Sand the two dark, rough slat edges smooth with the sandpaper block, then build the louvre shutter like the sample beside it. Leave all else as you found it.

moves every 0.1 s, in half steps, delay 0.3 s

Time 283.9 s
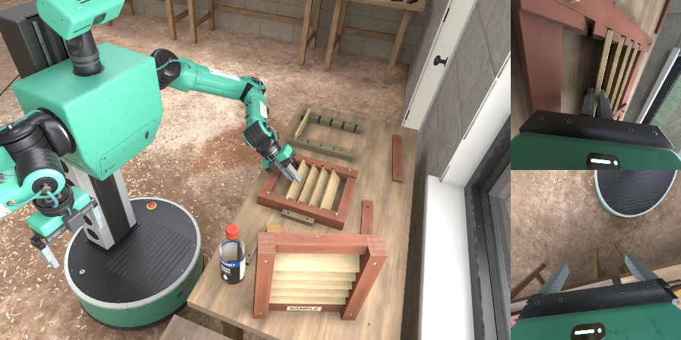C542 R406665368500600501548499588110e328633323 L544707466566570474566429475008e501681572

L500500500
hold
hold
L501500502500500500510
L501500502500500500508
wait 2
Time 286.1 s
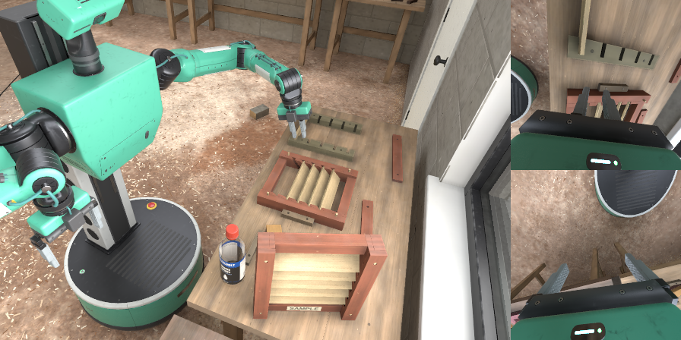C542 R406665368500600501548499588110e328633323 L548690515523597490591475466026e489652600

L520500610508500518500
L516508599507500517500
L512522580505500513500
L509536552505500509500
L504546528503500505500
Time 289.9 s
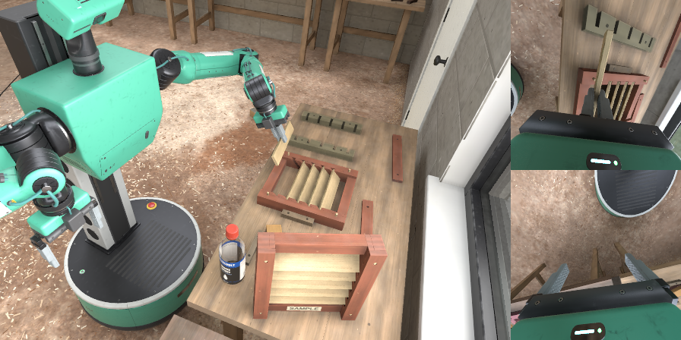C542 R406665368499600501548500588110e328633323 L530688495548587489582451470008e494659594

L476506445495500478500
L484510468497500486500
L491512484
L495510496
L498506501
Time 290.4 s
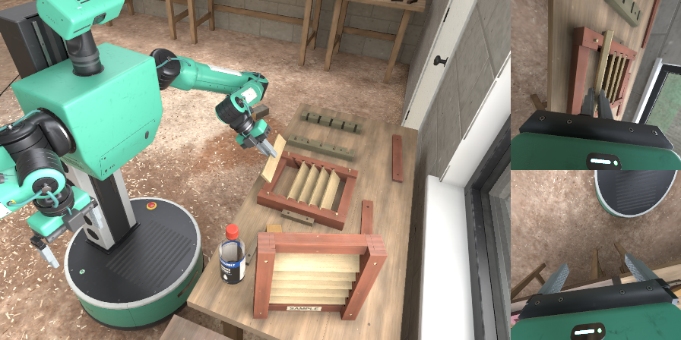C542 R406665368500600501548499588110e328633323 L521689476568572485567431474008e503676573

hold
hold
L500500500
hold
hold
hold
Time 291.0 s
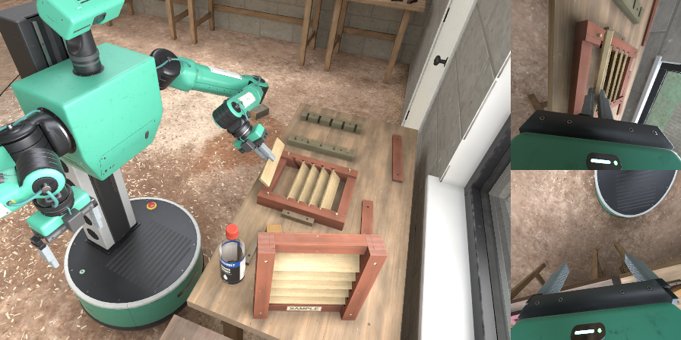C542 R406665368500600501548499588110e328633323 L521691475569571484566430475008e503678570

L501502502
L510510501
L517518497
L520522496
L519520494
L518518495
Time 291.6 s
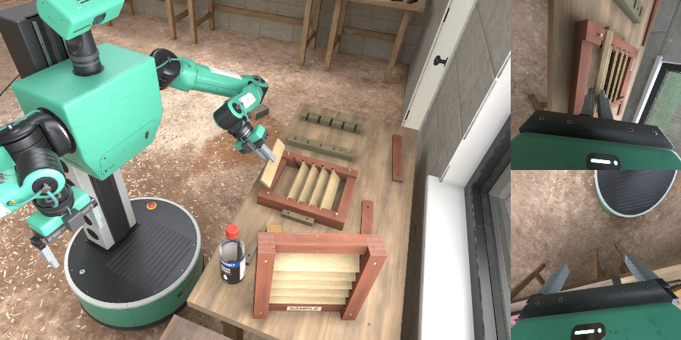C542 R406665368500600501548499588110e328633323 L522693475569571484566430474008e502679571

L514516492
L508510489
L503506489497502499500
L503506494496504500500
L504508495494506501500
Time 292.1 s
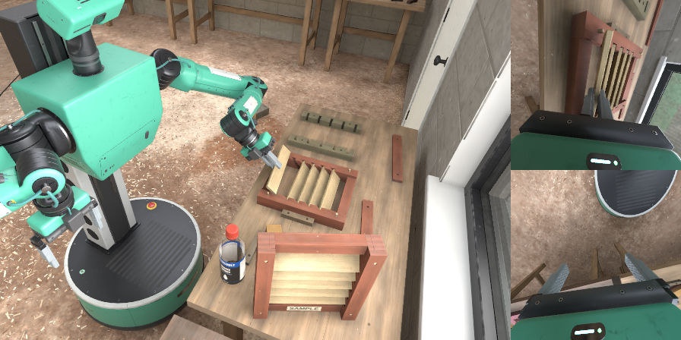C542 R406665368500600501548499588110e328633323 L527698473569571484566430475008e502680570

L507508496493508504500
L510510494493508504500
L514516497492508502500
L518518495
L520520496497504502500
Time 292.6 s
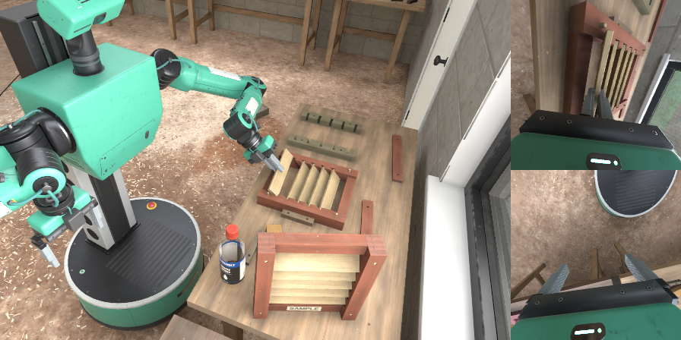C542 R406665369500600501548500588110e328633323 L529700472568571480566429475008e501680573

L520520496
L516516496
L511512496
L510508497
L506506499
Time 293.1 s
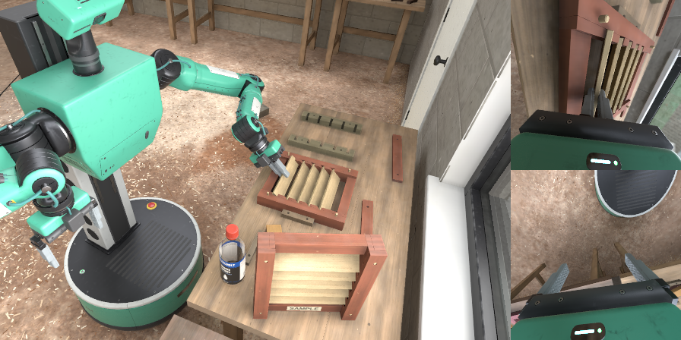C542 R406665368500600501548499588110e328633323 L534705470565571474567430475008e499679576

hold
hold
L501500502
hold
L501500502500500500510
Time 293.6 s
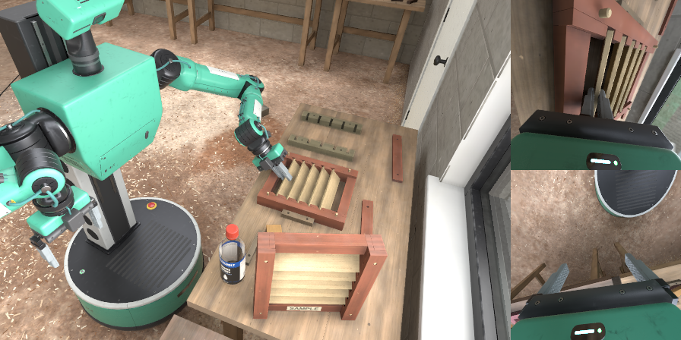C542 R406665368500600501548499588110e328633323 L536708469565571474566430475008e499680575

L501500502500500500508
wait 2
L491492505
L476476511
L467464514501500506500
L468458513508500518500
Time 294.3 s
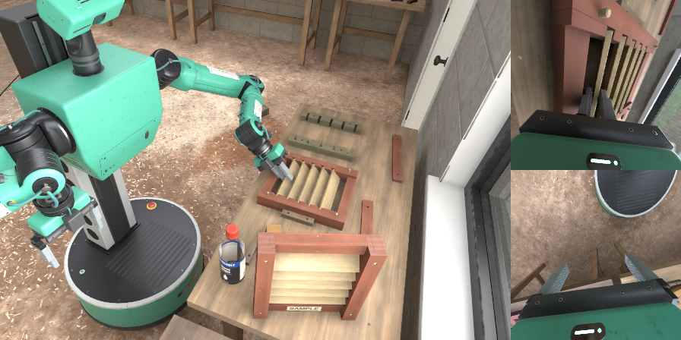C542 R406665368500600501548499588110e328633323 L536708469565571474566430474015e499680576

L477464508512500530500
L484472504512500534500
L489478504513500536500
L491478505514500538500
L490476503513500536500
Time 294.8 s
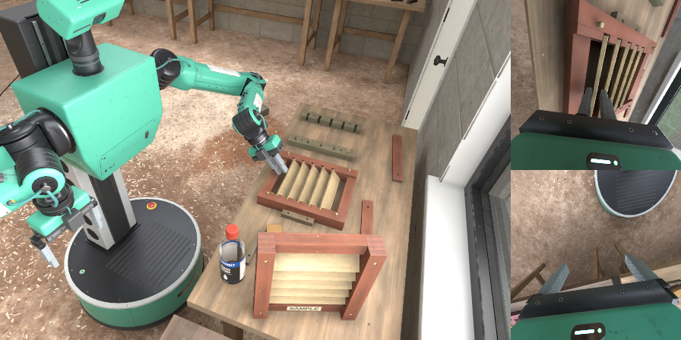C542 R406665368500600501548499588110e328633323 L530700472557579478574439471016e501677575

L490478503513500536500
L490476503513500536500
L491476505513500536500
L491478505513500532500
L491480505510500526500
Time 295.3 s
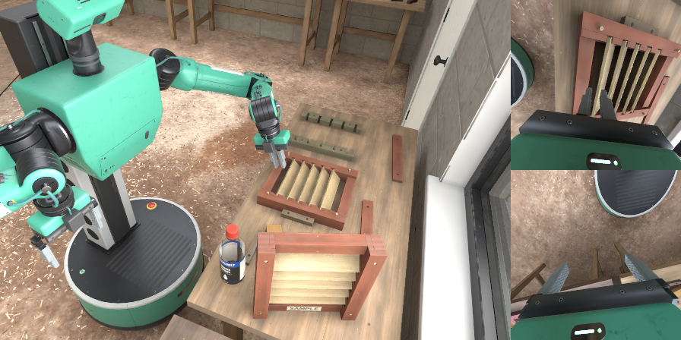C542 R406665368500600501548499588110e328633323 L527694472524596490590474465016e509673564

L493486504508500518500
L497492502503498510500
L498496501502498503500
L498498501501500502500
hold
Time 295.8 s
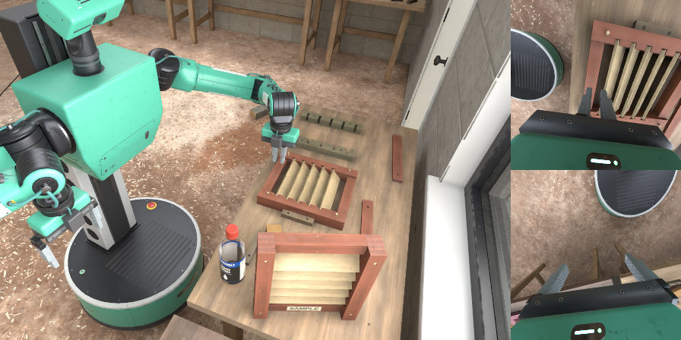C542 R406665368500600501548499588110e328633323 L526690473502600499593498464016e512671558

hold
hold
B503502500
B512508501
B526516503
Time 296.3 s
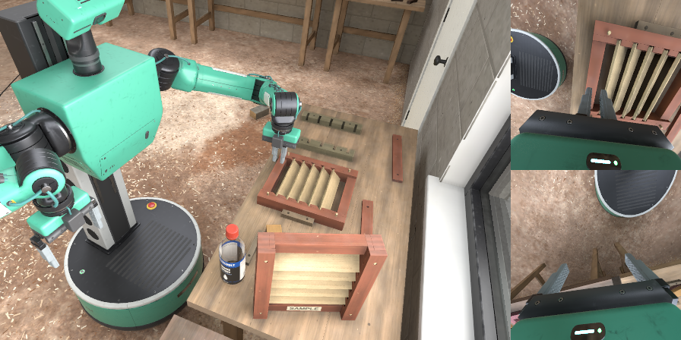C542 R406665368500600501548499588110e328633323 L526689473500600500593500464016e512671557

B538524505
L506504503 B546530505
B549532505
B547531505
B541527505
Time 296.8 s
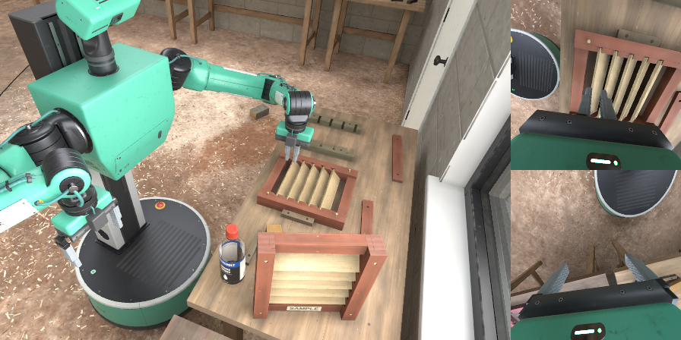C542 R421665369500600501547499588110e341633323 L539689475500600500594500465016e522671559

B531520504
B518512502
hold
hold
hold
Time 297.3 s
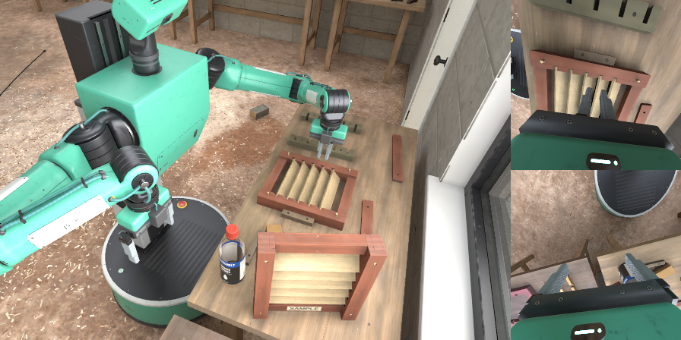C542 R448665373499600501546500589110e369633325 L565690480499600500594501467016e548671564

hold
hold
hold
hold
L501498502500500500540
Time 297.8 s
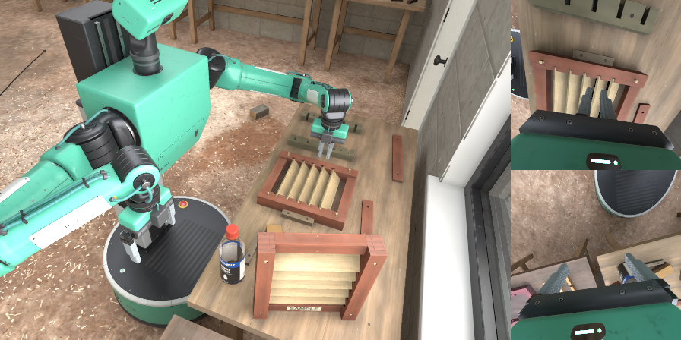C542 R448665372499600501546499589110e372633325 L565690480500600500594500467016e549671564

L518498508500500500540
L538498515500498500539
L566498525
L586498532
L601498538499498498500
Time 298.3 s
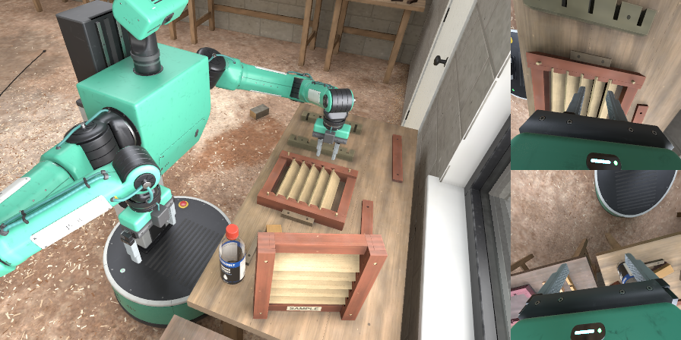C542 R448665372500600501546499589110e372633325 L568689481500600500594500467052e549671564

L604500538499496498500
L605498540
L605498540
L605498538501496497500
L605500538
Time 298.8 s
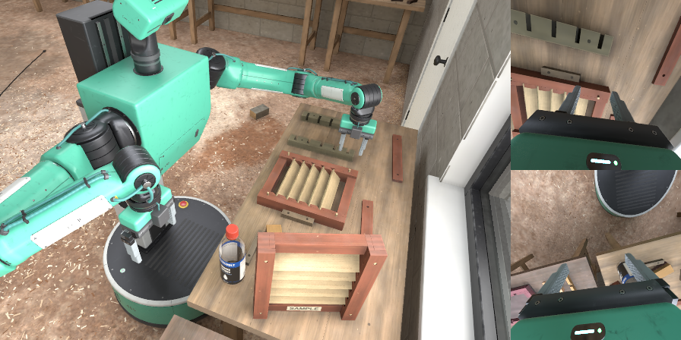C542 R448665373500600501546499589110e371633325 L594689490499600500595500469058e551666566

L604502538
L604508538499498498500
L601516538499496498500
L596520533
L577520528501498497500
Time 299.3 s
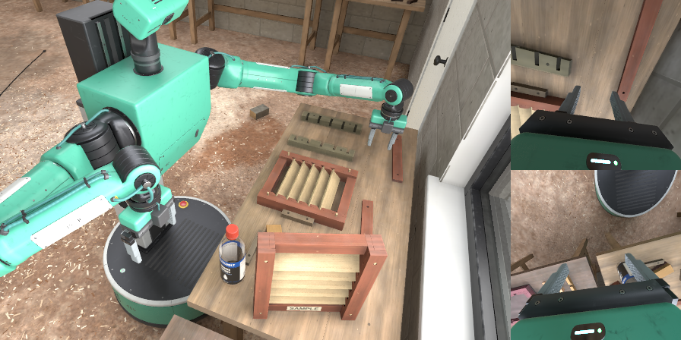C542 R448665373500600501546499589110e371633325 L622691500500600500596500471058e555661558

L557518521
L535514513
L520506507
L509504504
L505502502
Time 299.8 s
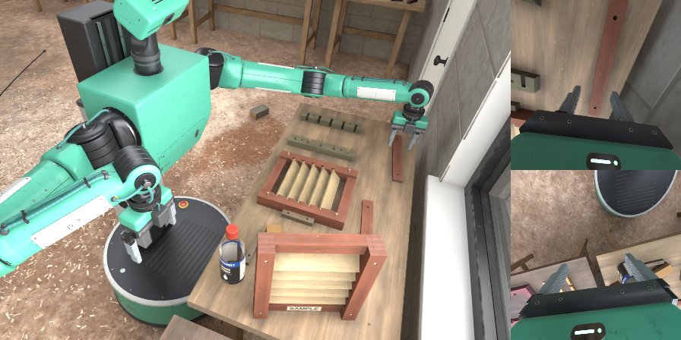C542 R448665373500600501546499589110e371633325 L641696506500600500596500473058e558656547

hold
hold
hold
L498504505500498500492
L502518512
L503534519500500500500
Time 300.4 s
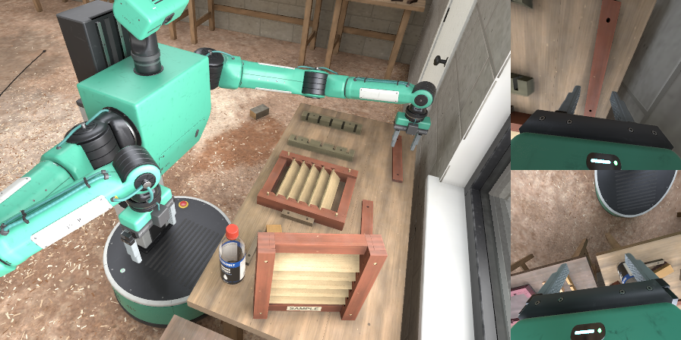C542 R448665373500600501546499589110e371633325 L642697506501600500596499473058e559655546

L503546519
L503548517
L501544511
L500538504
L498528501
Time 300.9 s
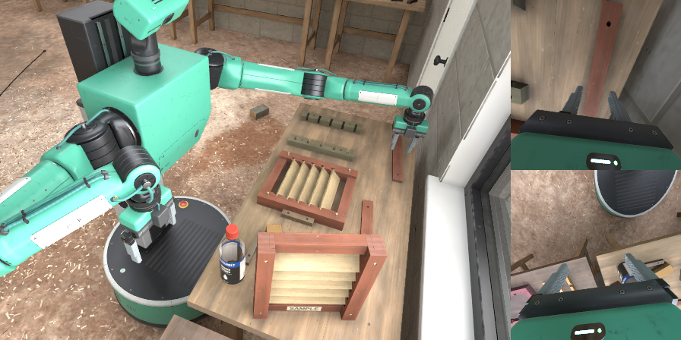C542 R448665373500600501546499589110e371633325 L643703509500600500596500473050e558658547

L498518501
L498508501
L498502501
hold
hold
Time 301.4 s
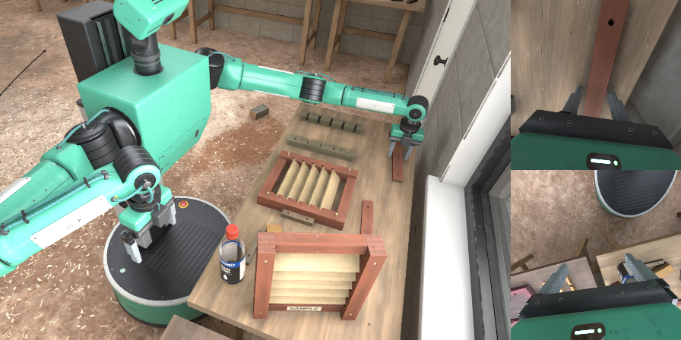C542 R448665373500600501546499589110e371633325 L644712510500600500596500473050e557662546

hold
L498498501500500500460
L498498501500500500460
L498498501500500500460
L498498501500500500490
L498488501500500500490
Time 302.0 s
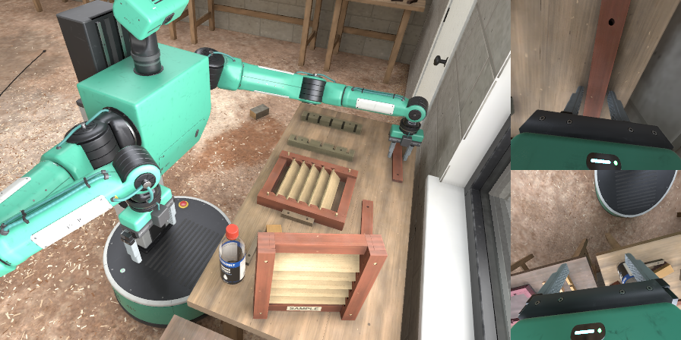C542 R448665373500600501546499589110e371633325 L644713510500600500596500473034e557662546

L498466501500500500490
L496438500
L490412499500496500500
L474410494500488500500
L451432486500476500500
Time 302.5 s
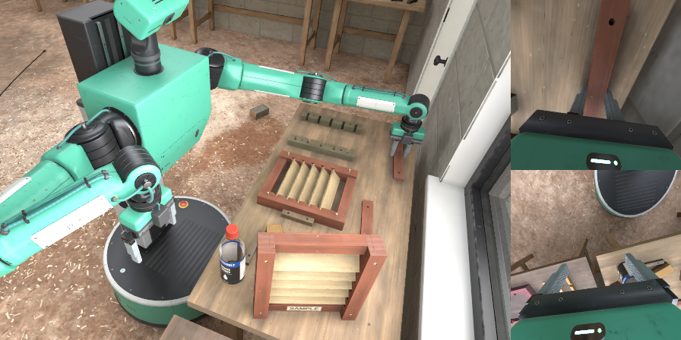C542 R448665373499600501546499589110e371633325 L644709510500600500596500473034e557661546

L433462482500466500500
L427484479498462501500
L426496477498460501500
L424500478499460503500
L424498478499462503500
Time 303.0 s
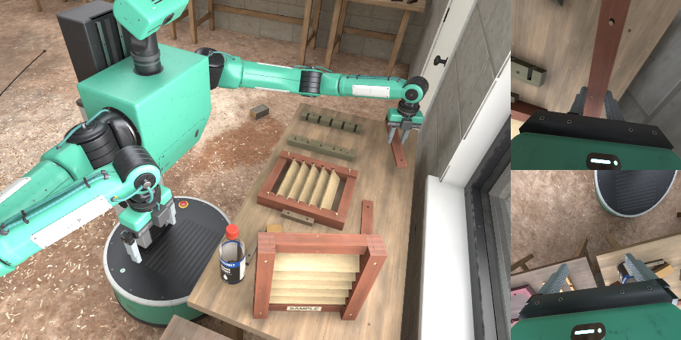C542 R448665373500600501546499589110e371633325 L631692507501600500600499495034e555661556

L424498478498462501500
L424498478500460500500
L425498480501460502500
L426498477499462503500
L426500477498462501500
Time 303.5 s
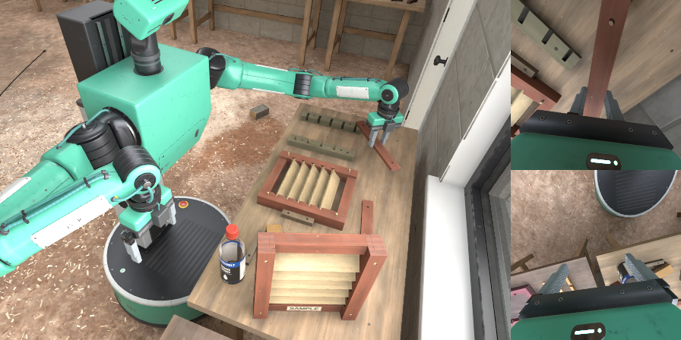C542 R448665373499600501546499589110e371633325 L614692502501600500596499527034e551667563

L424500478498460501500
L424498478499460503500
L426498477501460502500
L426498477500462500500
L424498478500462500500
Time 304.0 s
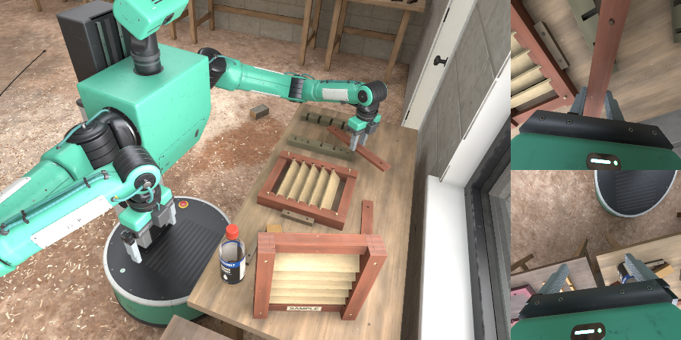C542 R448665373499600501546499589110e372633325 L593692496500600500579500561034e547675567

L424498478499462503500
L426500477499462503500
L428504478498462501500
L435512481498466501500
L452522488500476500500
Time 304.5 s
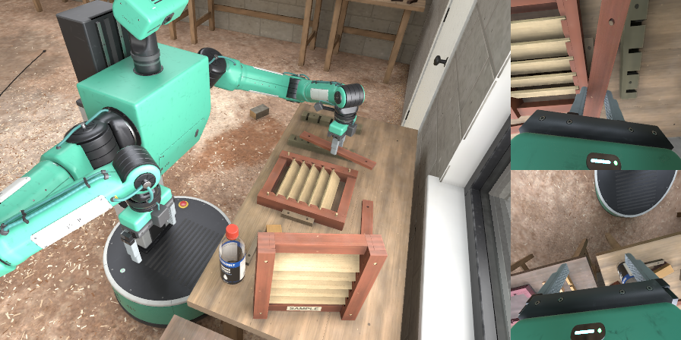C542 R448665373500600501546499589110e372633325 L576691491500600500556500583034e545675570

L470526491501484502500
L485522497
L496514500
L498508501
L498504501
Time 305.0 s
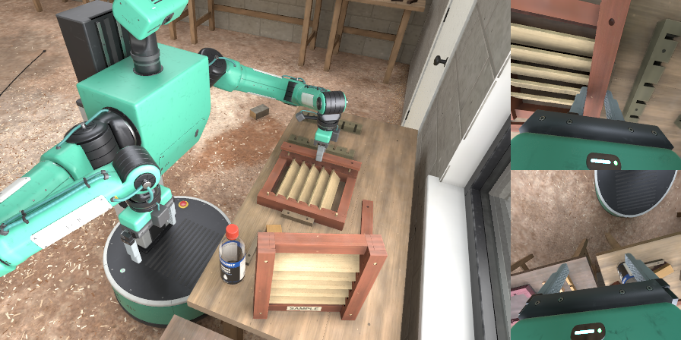C542 R448665372500600501546499589110e372633325 L563697487499600500535500594034e543679570

hold
hold
hold
L499502503499500498500e499494507
L499506503e500488512
L499508503497500499500e501486513
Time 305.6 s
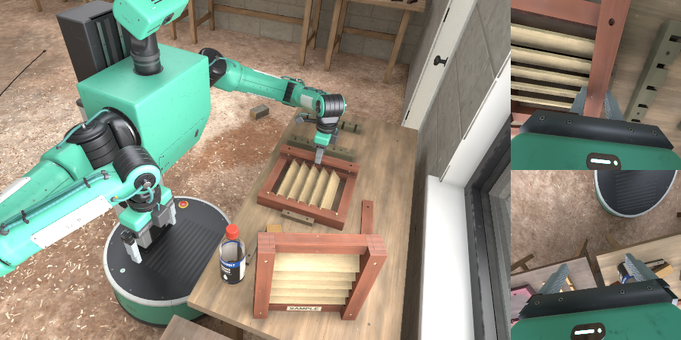C542 R448665372500600501546499589110e372633325 L563698487499600500536500593034e543680570

L498508501e501488511
L498508501e502488508
L500508500e503486505
L500512500e502486508
L498518501e500488509
